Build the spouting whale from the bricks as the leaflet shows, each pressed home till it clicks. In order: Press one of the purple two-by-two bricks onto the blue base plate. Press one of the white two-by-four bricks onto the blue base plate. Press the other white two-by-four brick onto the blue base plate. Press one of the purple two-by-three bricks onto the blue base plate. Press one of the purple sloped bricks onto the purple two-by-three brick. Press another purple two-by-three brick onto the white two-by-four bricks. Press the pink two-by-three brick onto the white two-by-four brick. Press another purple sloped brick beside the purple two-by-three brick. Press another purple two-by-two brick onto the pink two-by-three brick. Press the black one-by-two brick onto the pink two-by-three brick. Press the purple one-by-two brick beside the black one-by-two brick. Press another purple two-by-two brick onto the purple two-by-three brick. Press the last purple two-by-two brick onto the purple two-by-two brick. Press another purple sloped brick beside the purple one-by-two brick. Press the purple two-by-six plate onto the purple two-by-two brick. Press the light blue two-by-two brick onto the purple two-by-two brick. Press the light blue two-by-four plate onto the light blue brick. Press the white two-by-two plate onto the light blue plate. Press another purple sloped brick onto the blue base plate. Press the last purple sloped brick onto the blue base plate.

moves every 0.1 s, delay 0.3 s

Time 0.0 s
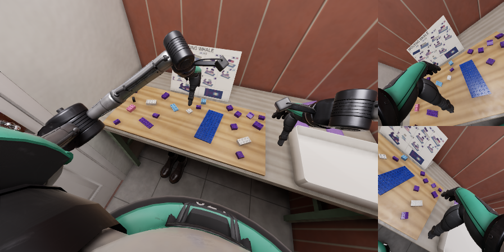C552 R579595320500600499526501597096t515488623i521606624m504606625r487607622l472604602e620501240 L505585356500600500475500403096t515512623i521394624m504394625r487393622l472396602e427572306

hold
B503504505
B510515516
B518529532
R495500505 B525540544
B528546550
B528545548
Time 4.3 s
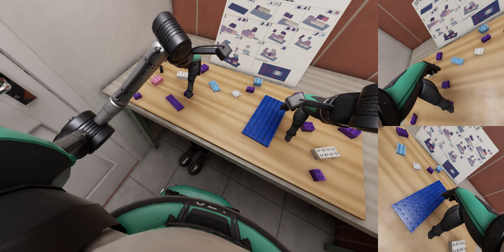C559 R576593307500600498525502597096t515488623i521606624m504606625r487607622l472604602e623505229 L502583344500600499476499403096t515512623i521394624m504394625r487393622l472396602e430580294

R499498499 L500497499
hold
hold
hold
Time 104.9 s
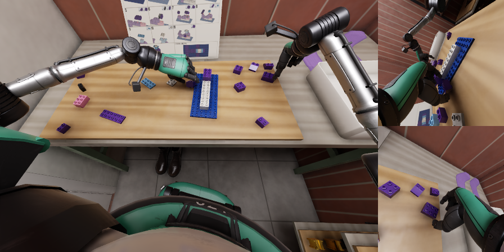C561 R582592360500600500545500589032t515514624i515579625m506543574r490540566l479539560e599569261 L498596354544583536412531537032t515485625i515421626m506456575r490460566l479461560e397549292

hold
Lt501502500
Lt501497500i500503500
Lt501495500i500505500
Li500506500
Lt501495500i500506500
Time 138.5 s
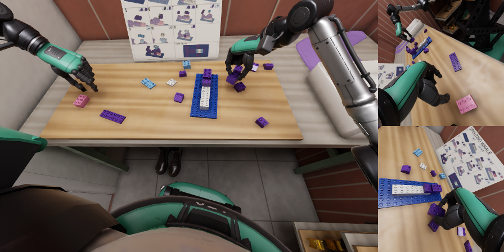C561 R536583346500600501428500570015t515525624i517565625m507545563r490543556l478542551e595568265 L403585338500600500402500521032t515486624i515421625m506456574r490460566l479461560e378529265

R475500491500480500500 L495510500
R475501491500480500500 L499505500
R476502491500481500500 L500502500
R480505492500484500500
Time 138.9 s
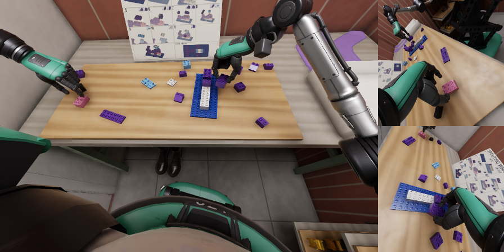C561 R526583343500600500411500546015t516525624i517565625m507545563r490543556l478542551e590567270 L391589336500600500403500522032t515486624i515421625m506456574r490460566l479461560e378530265

R486506495500488501500
R492506497500493501500
R496506498499497500500
R499505499
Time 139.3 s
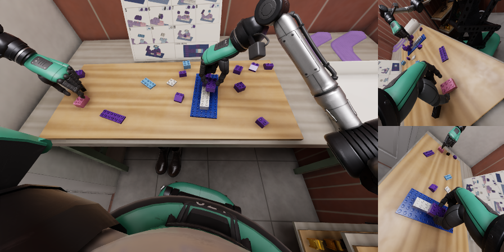C561 R515584339500600500402500518015t516525624i517565625m507545563r490543556l478542551e583566274 L390591336500600500403500523032t515486624i515421625m506456574r490460566l479461560e379530266

R500504500500500500500
R500503500
R500502500
hold
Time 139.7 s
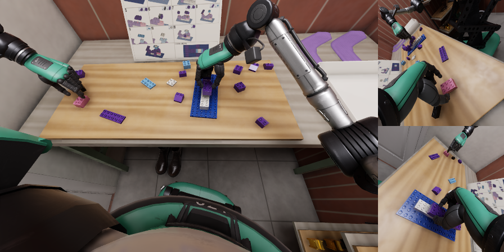C561 R514587338500600500401500514015t516525624i517565625m507545563r490543556l478542551e582567274 L390591336500600500403500523032t515486624i515421625m506456574r490460566l479461560e379530266

hold
hold
hold
hold
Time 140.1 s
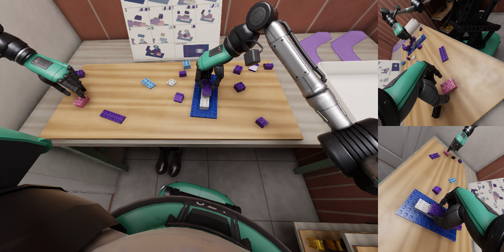C561 R514588338500600500401500514015t516525624i517565625m507545563r490543556l478542551e582567274 L390591336500600500403500523032t515486624i515421625m506456574r490460566l479461560e379530266

R500501502500499500500
R499503505501498500500
R498503506501498501500
R498503506501498501500
R499503504
R499503502
R500503500
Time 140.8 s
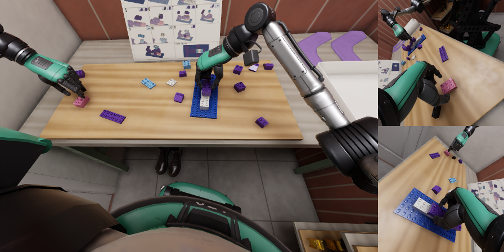C561 R513589340499600501401499512015t517525624i517565625m507545563r490543556l478542551e581567274 L390591336500600500403500523032t515486624i515421625m506456574r490460566l479461560e379530266

R500504500
hold
R501504500
hold
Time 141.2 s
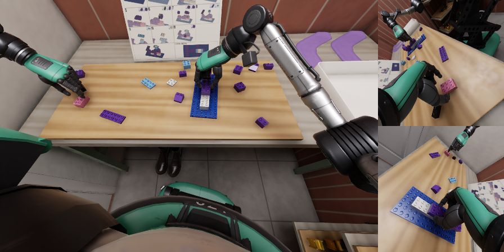C561 R513590341499600501401499511015t517525624i517565625m507545563r490543556l478542551e580567275 L390591336500600500403500523032t515486624i515421625m506456574r490460566l479461560e379530266

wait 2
R500502500t501511497i500489497
R500500500t499500500i500499500
Rt500499500i500501500
R501499500t500499500i501502500
R501494498499500499500t500499500i500502500
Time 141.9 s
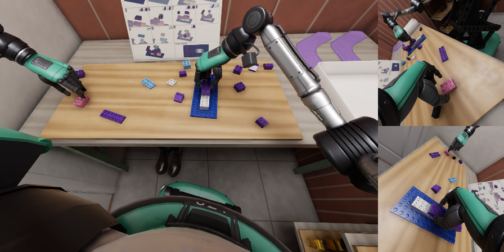C561 R513590341499600501401498511016t516524624i516566625m507545563r490543556l478542551e580567275 L390591337500600500403500523032t515486624i515421625m506456574r490460566l479461560e379530266

R501489497498501499500t500498500i500502500
R500490498t500497500i500503500
R500496499499500500500t500498500i500503500m500499504r500498503l500499503
Rt499500500i499503500m500498507r500499503
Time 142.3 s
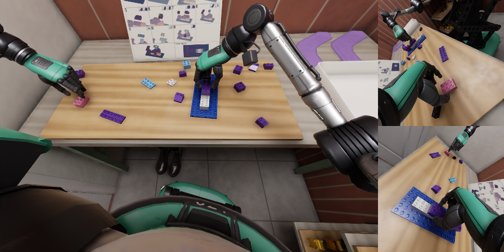C561 R513589340500600500401500511019t516522624i516569626m507545563r490543556l478542551e580567275 L390591336500600500403500523032t515486624i515421625m506456574r490460566l479461560e379530266

Rm500499507r500498506l501498506
Rm500500506r500499504
Rl500500503
R500499500t500505500i500495500m500500503r500499504l500500503
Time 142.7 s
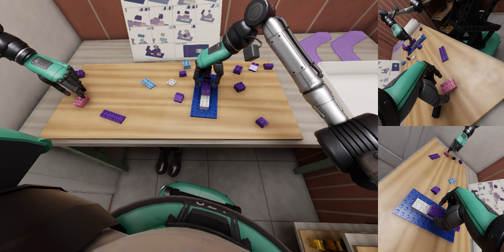C561 R513587340500600499401500511022t516520624i516572626m507543569r490542559l478541553e580566275 L390591336500600500403500523032t515486624i515421625m506456574r490460566l479461560e379530266

hold
R501500500t500505500i500495500
R501504500501501502500t500504500i500495500
R501508500501501504500t500504500i500495500
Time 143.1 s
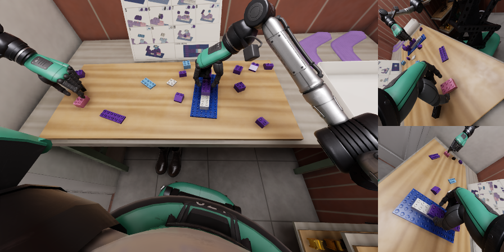C561 R513587340500600499401500511018t515523624i515570626m507543574r490540564l478539559e580566275 L390591336500600500403500523032t515486624i515421625m506456574r490460566l479461560e379530266

R501511499501500504500t500504500i500494500
R501511500500500503500t500501500i500498500
R501512500t500507498i501492498m500500499r500500499l501500499
R500511500499500498500m500500498r500501498l501500498
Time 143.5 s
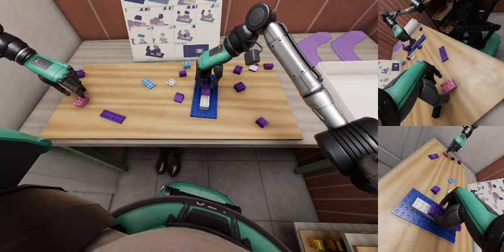C561 R513589340496600500401496512011t516528625i515565626m507543574r490540566l478539559e581567274 L390591336500600500403500523032t515486624i515421625m506456574r490460566l479461560e379530266

R499510500499500494500m500500497
R498510501498500491500r500501498l500500498
R498510501498500489500
R499510500498500491500
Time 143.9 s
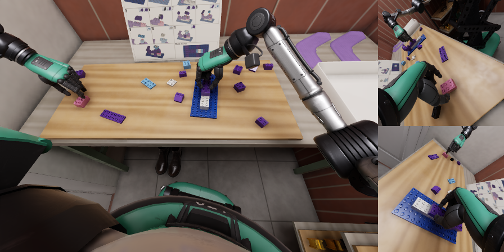C561 R513590341496600501401496512011t515528624i515564626m507543573r490540564l479539558e581569274 L390591337500600500403500523032t515486624i515421625m506456574r490460566l479461560e379530266

R501510500m500500498r500500499
R503509500499500500500 L501500501
R505507500500500505500
R505504500500500507500
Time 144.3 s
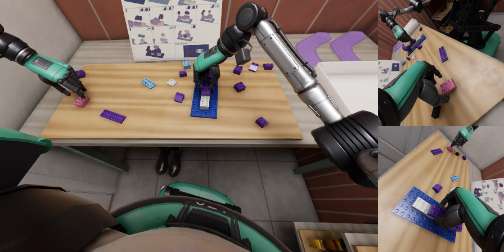C561 R512590341507600499401507512013t515525624i515563625m507543571r490541563l479539557e579565277 L390591337500600500403500523032t515486624i515421625m506456574r490460566l479461560e379530266

R503499500
R502496500
R501494500t500506499i501492498
R501494500t500506499i501491497
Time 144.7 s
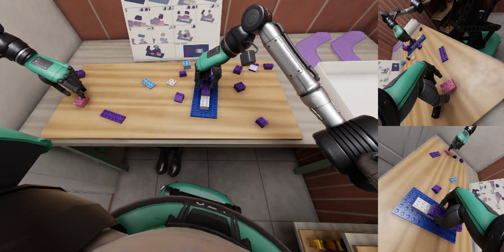C561 R513590341500600500401500512012t515527624i515564626m507543569r490541562l479539557e580567275 L390591336500600500403500523032t515486624i515421625m506456574r490460566l479461560e379530266

Rt500505499i500494498
Ri500498499l500501499
Rt500503499i500498500r500500499
Rt500496501i499505502m499500505r500499504l500499503
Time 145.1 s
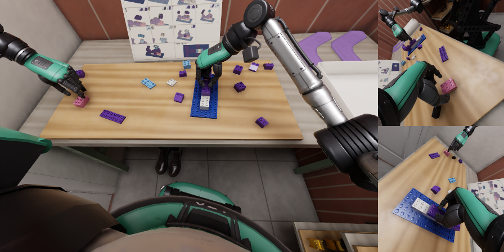C561 R513588340500600499401500512001t515534623i516556623m507543569r490541562l479539557e580566275 L390591336500600500403500523032t515486624i515421625m506456574r490460566l479461560e379530266

Rt499499502i499502502
Ri500500502
Rt500503501
Rt501505499i501496499
R500498499t501505498i501495497m500500499r500500499 L500501499t500496500i500504500
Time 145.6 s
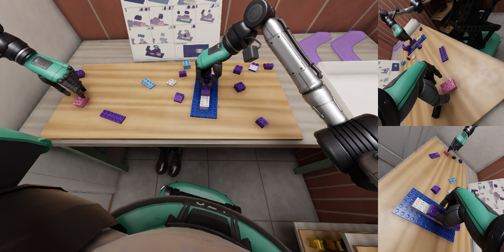C561 R513588340500600499401500512002t515533624i516559625m506543574r490540566l478539559e580566275 L390591336500600500403500523032t515486624i515421625m506456574r490460566l479461560e379530266

R500493499t500496499i500503499 L499505498501499500500t500495500i500505500
R505488499t500483501i499518501m501500500r500501500e505493502 L499510498501498500500t500495500i500505500
R518487497t499477501i498524501m500500501r500500501 L499515499t500496500i500505500
R534490495 L500516499t500496500i500505500
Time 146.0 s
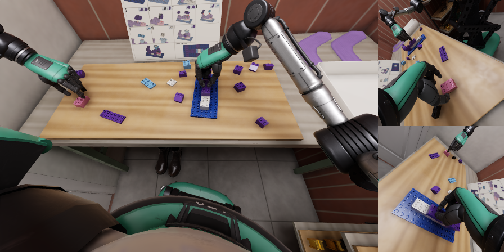C561 R513587340500600499401500512000t516539623i517554624m506543574r490540565l478539559e580566275 L390591336500600500403500523029t515484624i515423625m506456574r490460566l479461560e378530265

R546494494t500491500 Li500505500
R553498493i500503500 L501502500t500496500i500505500
R555500493500500500500 Lt500496500i500505500
R551500493 Lt500496500i500505500
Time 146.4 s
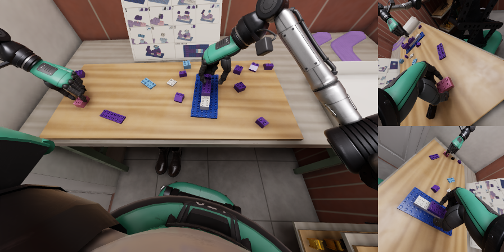C561 R523583339500600500401500512029t515517624i515578625m506543574r490540566l478539559e588564272 L390597336500600500402500521021t515479624i516430625m506456574r490460566l479461560e379530266

R542500494 Lt500496499i500505498
R531501495 L501497500t501487497i502513496m500500497r500500498l500500498
R519501497 L507487499t502479494i503520493r500500497
R510502499 L516478498t502478494i503520493m500500497r500500497l501500497
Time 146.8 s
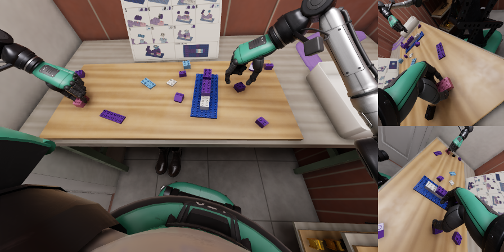C561 R542582337500600500401500512032t515514624i515579625m506543574r490540566l478539559e596565267 L390597336500600501402500521017t515477624i515433626m506456574r490460566l479461560e378530266

R503502500 L531476497500499500500i503521493m500500497r500500497
L545480497t501479494m500500497r500500497l501499498
L552487496m500500497r500500497l500500498
R500500500 L553492496500499499500m500500497r500500497l500500498
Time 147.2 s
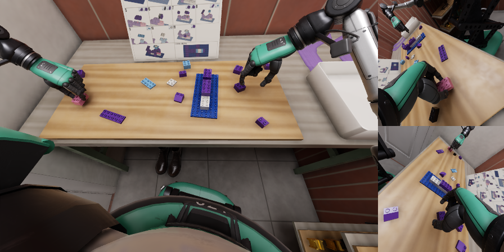C561 R551583336500600500401500512032t515514624i515579625m506543574r490540566l478539559e600565263 L395591336500600501402499521015t516475624i516435625m507456571r490460563l479461557e378528263

L553495496500498499500
L554497496t502479494m500500497r500499497l500499498
L554499495500499499500
L554500495500499499500
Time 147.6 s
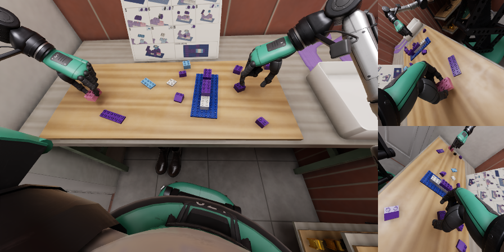C561 R551583336500600500401500512032t515514624i515579625m506543574r490540566l478539559e600565263 L413587334499600500402499520015t515475624i516435625m507456567r490460560l479460554e377527262

L554500496t503479494m500499498r499499499l500499498
L553499496500499500500
L553499495500498500500
L554499496r500498499e510510523
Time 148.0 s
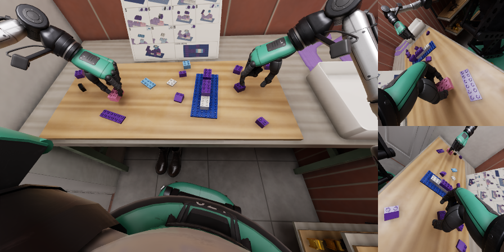C561 R551583336500600500401500512032t515514624i515579625m506543574r490540566l478539559e600565263 L435586333500600500402500518015t515475624i516435625m507456564r490459557l479459552e379529266

L554500496500499499500
L553499496
L553500495500499500500
L553499495
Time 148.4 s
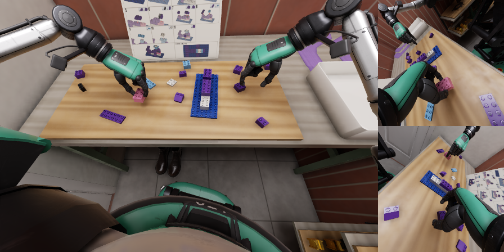C561 R551583336500600500401500512032t515514624i515579625m506543574r490540566l478539559e600565263 L461586331499600500401499516015t516475624i516435625m507455563r490457556l478458551e384535278

L554499495501498499500
L554500496
L554500496
L550500496500499500500e533506528
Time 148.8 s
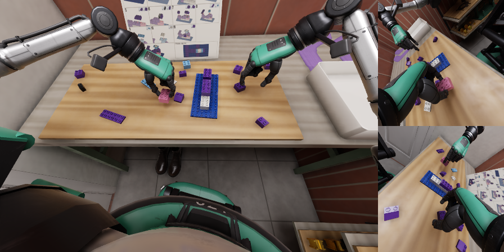C561 R551583336500600500401500512032t515514624i515579625m506543574r490540566l478539559e600564263 L483586330499600500401499515015t516475624i516435625m507455563r490457556l478458551e393541290

L541499496
L530500497
L518502498
L509503499
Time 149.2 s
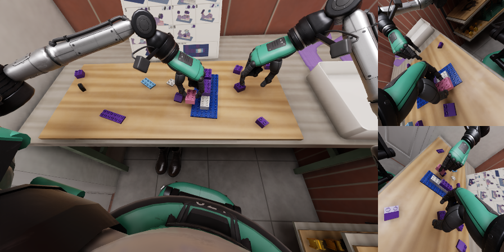C561 R551583335500600500401500512032t515514624i515579625m506543574r490540566l478539559e600565263 L504586328499600499401499513015t516475624i516435625m507455563r490457556l478458551e406544302

L503503500
L500503500
L499503500
hold
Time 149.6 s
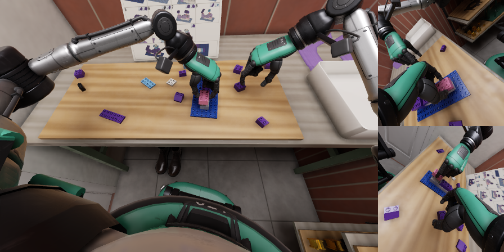C561 R551583335500600500401500512032t515514624i515579625m506543574r490540566l478539559e600564263 L511587328499600500401499513015t516475624i516435625m507455563r490457556l478458551e410545304

L500501499
hold
hold
hold
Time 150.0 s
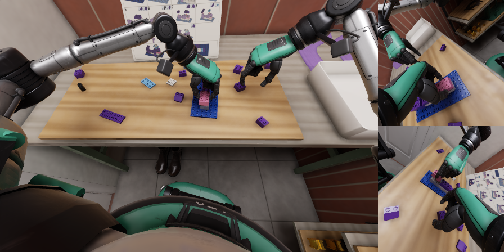C561 R551583335500600500401500512032t515514624i515579625m506543574r490540566l478539559e600564263 L511588328500600500401500513015t516475624i516435625m507455563r490457556l478458551e410546304

hold
L502502503501498500500
L503504506502496500500
L503504505
L501503503
L500503501
